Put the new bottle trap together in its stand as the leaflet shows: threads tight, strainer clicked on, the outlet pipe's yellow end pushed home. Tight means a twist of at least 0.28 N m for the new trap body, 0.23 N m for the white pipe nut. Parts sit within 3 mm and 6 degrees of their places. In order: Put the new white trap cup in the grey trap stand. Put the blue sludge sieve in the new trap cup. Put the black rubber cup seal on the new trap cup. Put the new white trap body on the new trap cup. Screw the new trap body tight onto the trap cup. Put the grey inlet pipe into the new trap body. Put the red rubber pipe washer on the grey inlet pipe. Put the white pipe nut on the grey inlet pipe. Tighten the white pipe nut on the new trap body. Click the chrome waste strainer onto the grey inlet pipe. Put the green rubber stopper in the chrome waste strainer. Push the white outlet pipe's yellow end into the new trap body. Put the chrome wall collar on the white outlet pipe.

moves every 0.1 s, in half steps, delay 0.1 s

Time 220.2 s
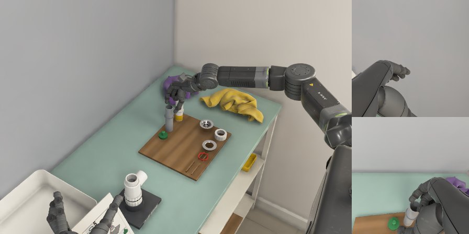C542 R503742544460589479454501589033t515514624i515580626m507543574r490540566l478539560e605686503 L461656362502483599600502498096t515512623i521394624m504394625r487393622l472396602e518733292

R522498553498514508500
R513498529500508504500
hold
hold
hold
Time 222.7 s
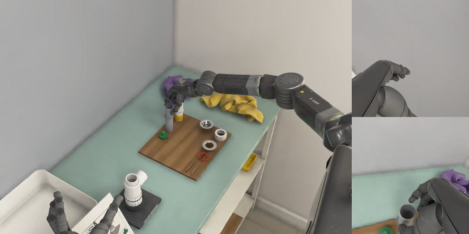C542 R499754548457588480459500591028t515517624i515577625m506543575r490540566l479539559e598693500 L461656362502483599600502498096t515512623i521394624m504394625r487393622l472396602e518733292

Rt500503500i500497500
Rt500505500i500495500
Ri500495500
Rt500504500i500495500
Rt500503500i500495500
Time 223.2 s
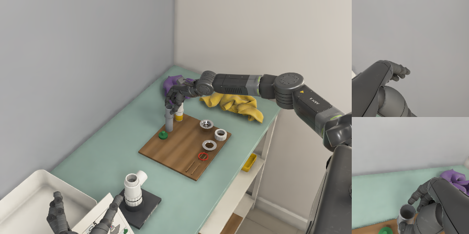C542 R499754548457588480459500591021t515522624i515572625m506543575r490540566l479539559e598693500 L461656362502483599600502498096t515512623i521394624m504394625r487393622l472396602e518733292

Rt500503500i500495500
Rt500504500i500495500
Rt500501500i500495500
Rt500504499i500495499m500500499
Rt501510498i501491497m500500497r500500497l500500498
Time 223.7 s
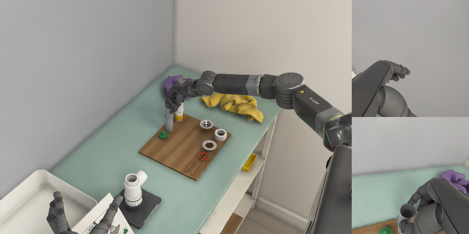C542 R499754548457588480459500591017t515523624i515567626m506543574r490540566l479539559e598693500 L461656362502483599600502498096t515512623i521394624m504394625r487393622l472396602e518733292

Rt501515496i502487496
Rm500500497r500500497l501500497
Rt501515497i502487497m500500497r500500497
Rm500500497r500500497l501501497
Rt501514497m500500497r500500497
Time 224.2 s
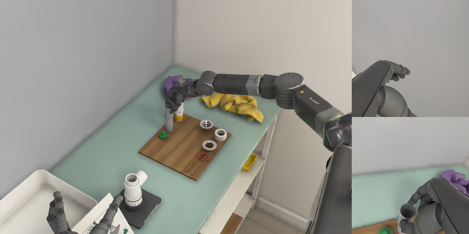C542 R499754548457588480459500591015t515525624i516567626m507544569r490540561l479540555e598693500 L461656362502483599600502498096t515512623i521394624m504394625r487393622l472396602e518733292

hold
R501492498m500500497r500501497l500500498
R501486498
R501472498i501486496m500500497l500500498
R502456497
